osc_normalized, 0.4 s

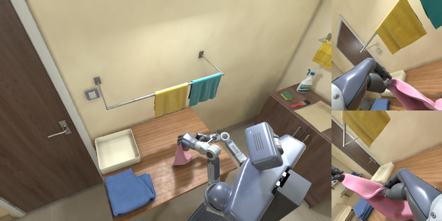R 460 -85 988, 11 98 -17, 99 -11 0, 0, tips 17 42 125, 21 54 127, 4 50 127, -13 47 121, -28 49 109. L 465 29 1128, 59 7 -81, -80 -10 -59, 1, tips 16 -38 124, 22 -53 126, 4 -54 126, -12 -47 122, -28 -49 109. Base. Camera 9 609 2159, 50 -48 -72, -69 -72 0

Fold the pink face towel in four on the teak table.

[0.034, 0.051, 0.089, 0.001, -0.001, 0.011, 1.00, 0.000, 0.000, 0.000, 0.000, 0.000, 0.000, 0.000, 0.000, 0.000, 0.000, 0.000, 0.000, 0.000, 0.000, 0.000, 0.000, 0.000, 0.000, 0.000, 0.000, 0.000, 1.00, 0.000, 0.000, 0.000, 0.000, 0.000, 0.000, 0.000, 0.000, 0.000, 0.000, 0.000, 0.000, 0.000, 0.000, 0.000, 0.000, 0.000, 0.000]
